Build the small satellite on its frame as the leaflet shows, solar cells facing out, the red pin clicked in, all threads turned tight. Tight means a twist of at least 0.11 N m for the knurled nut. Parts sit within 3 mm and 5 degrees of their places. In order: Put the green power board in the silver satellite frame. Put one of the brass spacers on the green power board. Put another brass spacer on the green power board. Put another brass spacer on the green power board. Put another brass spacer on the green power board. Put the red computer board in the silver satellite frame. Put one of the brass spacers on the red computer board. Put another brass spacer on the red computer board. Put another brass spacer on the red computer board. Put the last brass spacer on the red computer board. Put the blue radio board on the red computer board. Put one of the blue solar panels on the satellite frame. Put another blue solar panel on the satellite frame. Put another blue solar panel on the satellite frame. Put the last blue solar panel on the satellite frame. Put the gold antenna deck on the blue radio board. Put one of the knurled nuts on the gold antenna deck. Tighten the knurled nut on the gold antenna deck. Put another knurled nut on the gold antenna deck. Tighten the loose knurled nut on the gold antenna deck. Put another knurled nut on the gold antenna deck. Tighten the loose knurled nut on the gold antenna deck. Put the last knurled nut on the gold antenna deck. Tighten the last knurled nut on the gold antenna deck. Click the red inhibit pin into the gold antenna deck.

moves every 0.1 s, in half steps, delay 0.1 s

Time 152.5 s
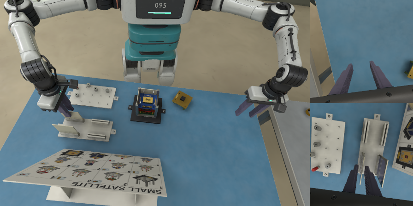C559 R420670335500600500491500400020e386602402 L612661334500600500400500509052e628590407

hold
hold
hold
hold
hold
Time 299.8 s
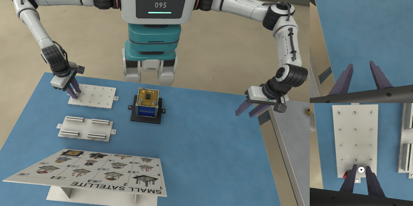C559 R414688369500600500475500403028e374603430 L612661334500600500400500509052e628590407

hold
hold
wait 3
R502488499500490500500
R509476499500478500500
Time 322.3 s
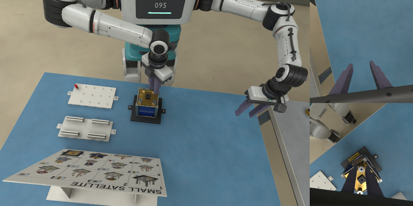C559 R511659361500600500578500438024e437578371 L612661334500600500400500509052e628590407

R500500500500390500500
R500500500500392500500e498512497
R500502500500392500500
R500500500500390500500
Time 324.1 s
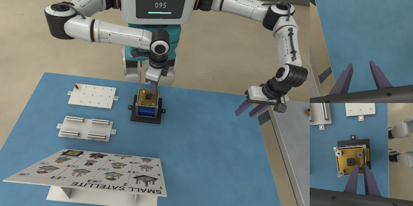C559 R511659361500600500531500595017e436586369 L612661334500600500400500509052e628590407

R500500500500592500500e502484503
R500500500500608500500
R500500500500608500500
R500500500500608500500
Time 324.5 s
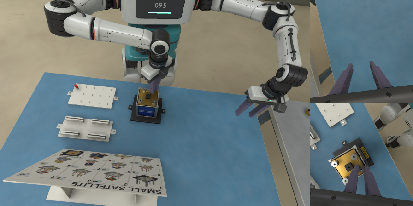C559 R511659361500600500582500558017e437583370 L612661334500600500400500509052e628590407

R500500500500610500500e500482504
R500500500500610500500
R500500500500610500500
R500500500500610500500e503482505
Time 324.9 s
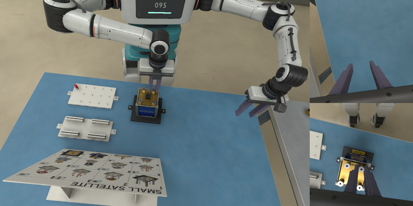C559 R511659361500600500598500480017e437580371 L612661334500600500400500509052e628590407

R500500500500608500500
R500500500500608500500
R500500500500610500500e504478507
R500500500500610500500
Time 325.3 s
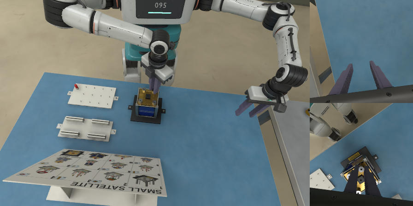C559 R511659361500600500552500415017e438576372 L612661334500600500400500509052e628590407

R500500500500610500500
R500500500500608500500e508476509
R500500500500608500500
R500500500500610500500
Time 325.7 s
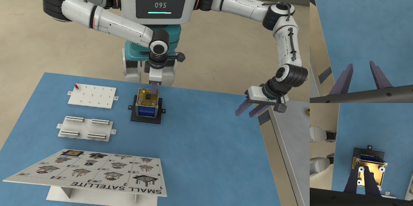C559 R511659361501600500473500404017e439571374 L612661334500600500400500509052e628590407

R500500500500610500500
R500500500500610500500e512472511
R500500500500610500500
R500500500500608500500
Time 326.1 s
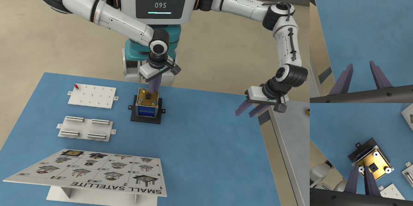C559 R511659361500600500411500455017e442565376 L612661334500600500400500509052e628590407

R500500500500608500500
R500500500500610500500e521468518
R500500500500610500500
R500500500500610500500
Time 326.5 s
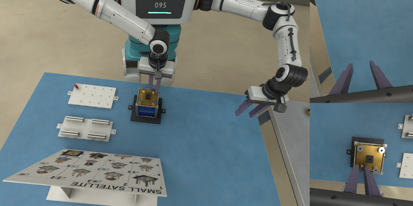C559 R511659361500600500406500535017e445559380 L612661334500600500400500509052e628590407

R500500500500608500500
R500500500500608500500
R500500500500594500510
R500500500501518502507
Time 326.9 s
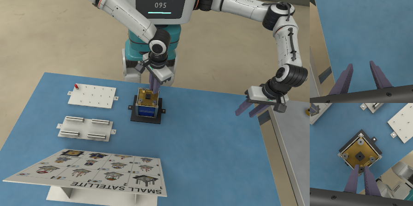C559 R511659361500600500460500592017e450553384 L612661334500600500400500509052e628590407

R500500500501436502500
R500500500500398500500
R500500500499390498500
R500500500500390500500e480526484
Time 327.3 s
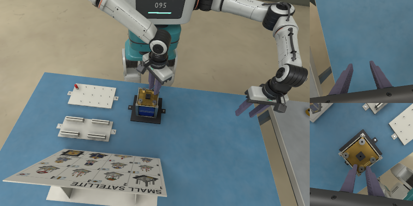C559 R511659361500600500425500566024e446558380 L612661334500600500400500509052e628590407

R500500500500392500500
R500500500500392500500
R500500500500390500500
R500500500500390500500
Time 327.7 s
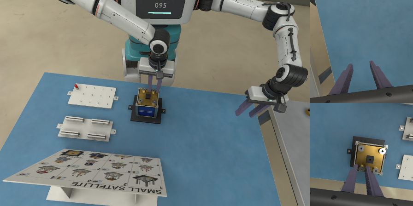C559 R511659361500600500401500489024e442565376 L612661334500600500400500509052e628590407

R500500500500392500500e488524489
R500500500500392500500
R500500500500390500500
R500500500500390500500
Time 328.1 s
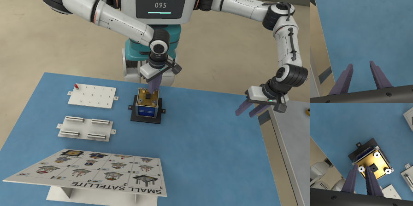C559 R511659361500600500440500420024e439570374 L612661334500600500400500509052e628590407

R500500500500390500500e493520493
R501502502500390500500
R500500500500392500500
R500500500500392500500
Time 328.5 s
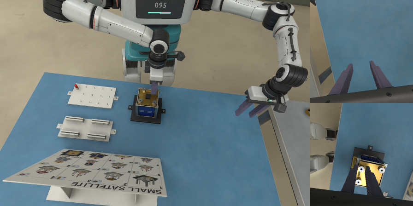C559 R511659361500600500518500402024e438575372 L612661334500600500400500509052e628590407

R499500498500390500500e497516495
R500500500501390502500
R500500500500390500500
R501502502500390500500
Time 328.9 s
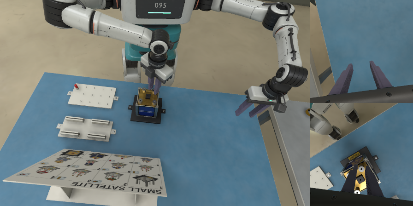C559 R511659361500600500584500447024e437580371 L612661334500600500400500509052e628590407

R500500500500392500500e500516496
R500500500500392500500
R500500500500390500500
R500500500500390500500e501510497
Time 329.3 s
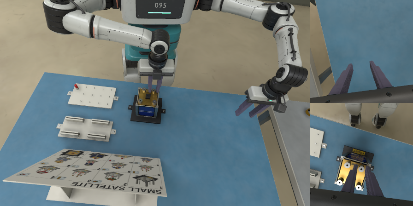C559 R511659361500600500597500525024e436584370 L612661334500600500400500509052e628590407

R500500500500390500500
R500500500500390500500
R500500500500398500500
R499500498498438501500
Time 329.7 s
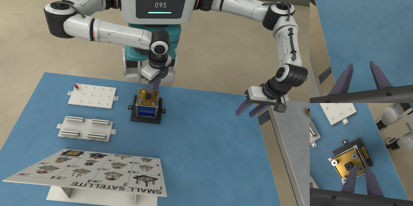C559 R511659361500600500547500588024e436586369 L612661334500600500400500509052e628590407

R500502500498478501500
R501500502500496500500
R500500500500500500477
hold
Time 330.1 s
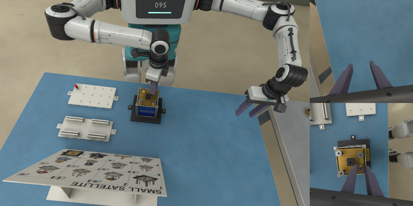C559 R511659361500600500530500595024e436587369 L612661334500600500400500509052e628590407

hold
hold
hold
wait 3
R500500500500546500500e499488503
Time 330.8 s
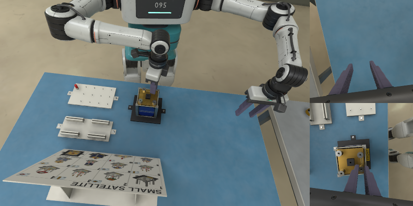C559 R511659361500600500530500595017e436587369 L612661334500600500400500509052e628590407

R500500500500592500500
R500500500500608500500
R500500500500608500500
R500498500500610500500e500482504
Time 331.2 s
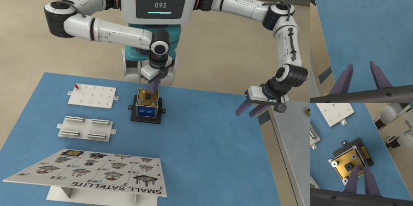C559 R511659361500600500581500558017e436584370 L612661334500600500400500509052e628590407

R500498500500610500500
R500498500500610500500
R500498500500610500500e503480505
R500496500500608500500
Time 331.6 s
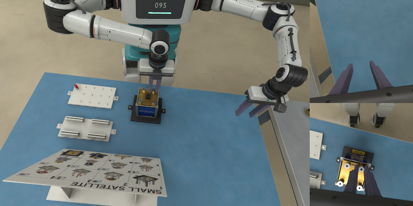C559 R511659361500600500598500480017e437580371 L612661334500600500400500509052e628590407

R500496500500608500500
R500496500500610500500
R500496500500610500500e504476507
R500496500500610500500
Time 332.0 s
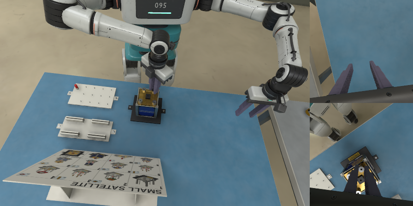C559 R511659361500600500552500415017e438576372 L612661334500600500400500509052e628590407

R500496500500610500500
R500496500500608500500e506474510
R500496500500608500500
R500496500500610500500
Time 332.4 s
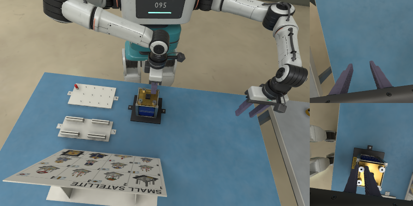C559 R511659361501600500473500404017e439571374 L612661334500600500400500509052e628590407

R498496501500610500500
R498496501500610500500e513470513
R500496500500610500500
R500496500501610502500
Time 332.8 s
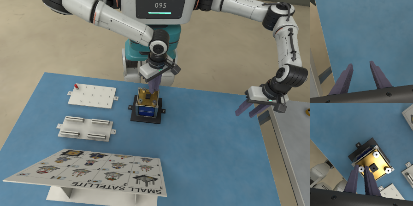C559 R511659361501600500411500454017e441566376 L612661334500600500400500509052e628590407

R500496500501612502500
R500496500500612500500
R500498500498610501500e519466519
R500498500498610501500
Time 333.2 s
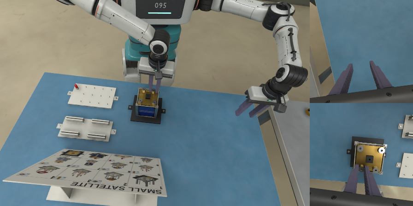C559 R511659361500600500406500534017e445560379 L612661334500600500400500509052e628590407

R500498500500610500500
R500498500500612500500
R498498501500604500500
R500498500500564500500
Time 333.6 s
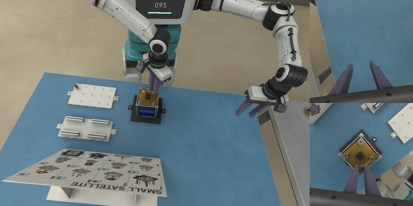C559 R511659361500600500460500592017e450553383 L612661334500600500400500509052e628590407

R500500500500524500500
hold
R500500500500502500500
R498500501500502500510
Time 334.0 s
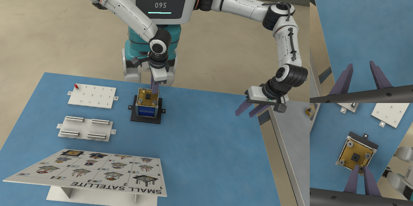C559 R511659361500600500478500598017e451553384 L612661334500600500400500509052e628590407

hold
hold
R500500500500500500500
hold
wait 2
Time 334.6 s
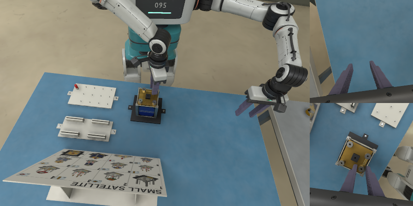C559 R511659361500600500478500598027e450553384 L612661334500600500400500509052e628590407

R500490500
R496480500
R473470505500496500500
R445466511500492500500
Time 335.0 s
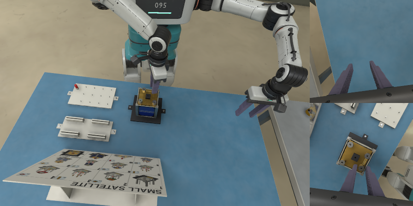C559 R508655361500600500477500597027e447551385 L612661334500600500400500509052e628590407

R417478515500490500500
R400496518500490500497
R395508521501490502500
R395514521501492502500e388534521
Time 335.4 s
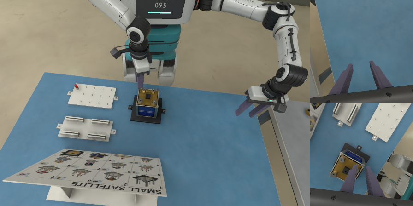C559 R488653365500600499470501595027e428549392 L612661334500600500400500509052e628590407

R394518520501492502500e370566516
R393522518501492502500e370582523
R394524520501492502500e379592536
R397526520501492502500e387602550
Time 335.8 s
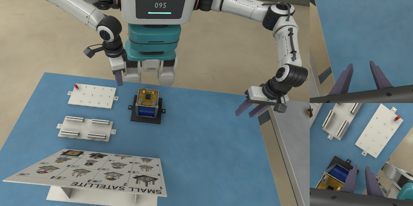C559 R465657370501600500464500593024e399566398 L612661334500600500400500509052e628590407

R397528520501492502500e399610561
R396530518499492503500e411608577
R396530518499492503500e430606587
R396532518501492502500
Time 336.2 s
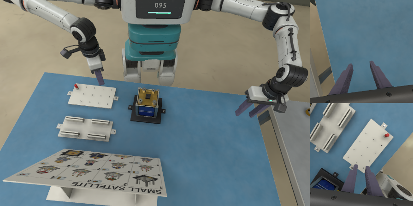C559 R443664374501600499458501591024e380590415 L612661334500600500400500509052e628590407

R396534518501492502500
R399536519499492503500
R402538517499490503500
R410538514501490502500
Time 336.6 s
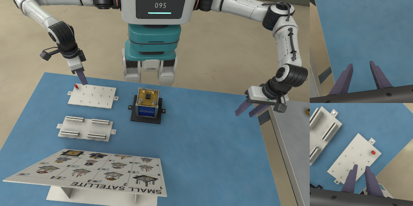C559 R421671378501600499453501588024e373607437 L612661334500600500400500509052e628590407

R434534511502492503500
R459526507499494503500
R482514502
R494504502501500502500
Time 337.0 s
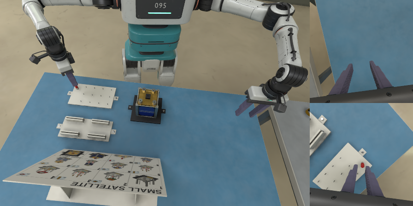C559 R411677380500600499449501586024e374611446 L612661334500600500400500509052e628590407

R500500500
hold
hold
hold
R500514500
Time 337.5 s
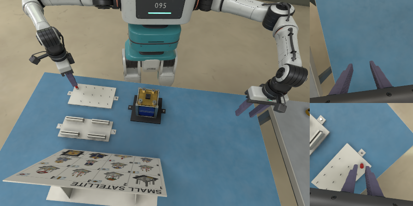C559 R411677380500600500449500586024e373611445 L612661334500600500400500509052e628590407

R499526503e499494503
R499532503e498488504
R500530500e498494501
R500524500
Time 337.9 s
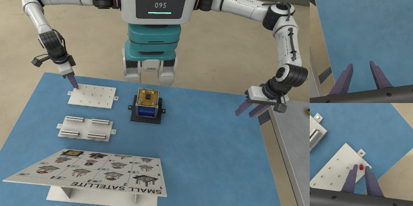C559 R411683380500600500449500586024e373609445 L612661334500600500400500509052e628590407

R500516500
R500508500
hold
hold
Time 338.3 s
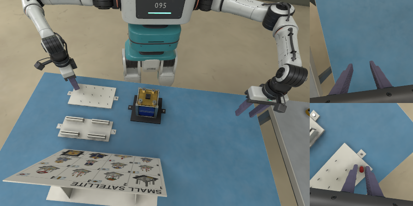C559 R411685380500600500449500586024e373609444 L612661334500600500400500509052e628590407

R500500500500500500476
hold
hold
hold
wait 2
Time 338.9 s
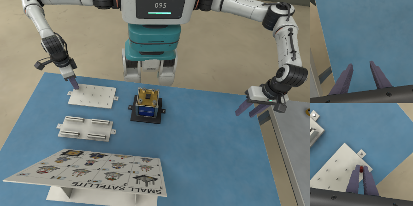C559 R411685380500600500449500586011e373609444 L612661334500600500400500509052e628590407

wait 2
R500484500
R504468500
R525458494500498500500
R550454485500496500500
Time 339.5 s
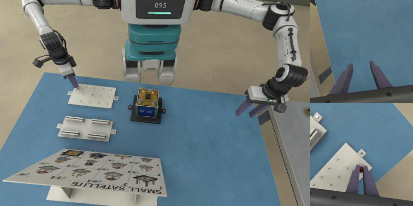C559 R414680380500600500448500586011e373609443 L612661334500600500400500509052e628590407

R572454478500494500500
R586458474500494500500
R593462472500496500500
R596464472499496498500e530442401
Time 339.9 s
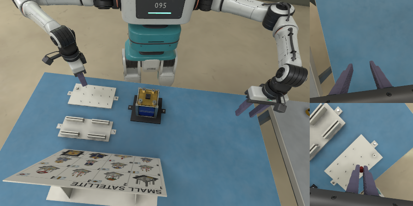C559 R431670374499600500445500584011e376599424 L612661334500600500400500509052e628590407

R596466475501496497500
R596466472501496497500
R596468472501496497500
R596470472499496498500e566450418
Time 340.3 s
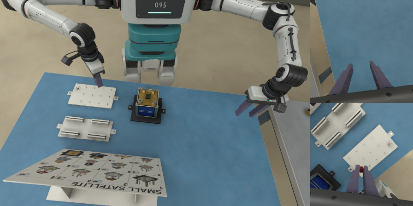C559 R452663369499600500443499582011e386587403 L612661334500600500400500509052e628590407

R598472471499496498500
R597472470499496498500
R597474470499496498500
R596476472499496498500
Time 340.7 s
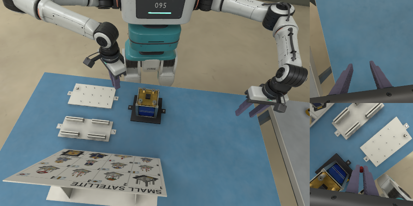C559 R473657362499600500440500580011e403579387 L612661334500600500400500509052e628590407

R598476471500496500500
R598478471500494500500e591476457
R596484472499494498500
R587490473
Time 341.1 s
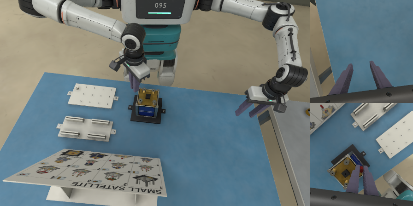C559 R495652356499600500437499578011e424574377 L612661334500600500400500509052e628590407

R564498481499496498500
R537506488
R516506495
hold
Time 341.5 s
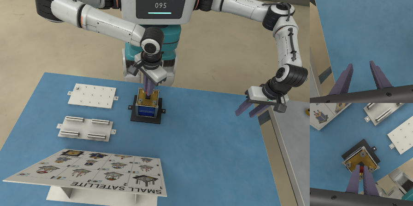C559 R504653353500600500436500577011e433575374 L612661334500600500400500509052e628590407

R500500500
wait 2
R500504500
R498508501
R498512501
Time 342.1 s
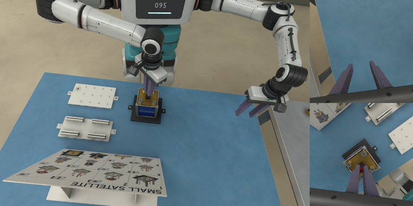C559 R504654353500600500436500577011e433575373 L612661334500600500400500509052e628590407

R499512498
R499510498
R500510500
hold
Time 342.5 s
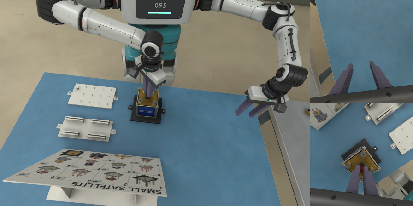C559 R504656353500600500436500577011e433576373 L612661334500600500400500509052e628590407

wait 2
R500508500
R500512500
R500516500
R500520500
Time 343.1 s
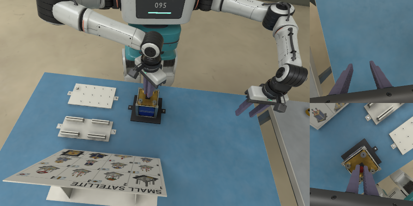C559 R504656353500600500436500577011e433576373 L612661335500600500400500509052e628590407

R500524500
R500526500
R500520500
hold
